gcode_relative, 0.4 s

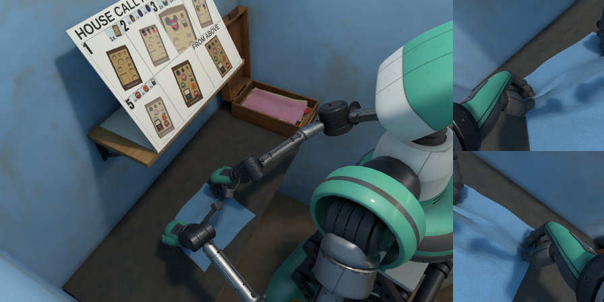R 462 191 14, -1 8 -100, 98 19 1, 10, tips 16 35 123, 23 54 125, 6 65 124, -10 41 62, -21 39 56. L 428 386 14, 2 -6 -100, -98 -19 0, 4, tips 16 -38 123, 23 -53 124, 6 -60 123, -10 -41 62, -21 -40 56. Base. Camera 28 568 912, 47 -45 -76, -72 -70 -3

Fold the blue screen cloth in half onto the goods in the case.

T1 G91 G1 X-0.1 Y0.8 Z4.1 A-0.6 B0.0 C0.0 S14.2
T1 M100 (thumb) 0.4 -1.4 0.6
T1 M100 (ring) 0.1 0.1 1.0
T1 M100 (little) -0.4 0.0 0.9
T2 G91 G1 X0.6 Y0.4 Z4.8 A0.0 B0.0 C0.0 S9.4
T2 M100 (thumb) -0.9 0.9 0.1
T2 M100 (ring) 0.1 0.0 0.9
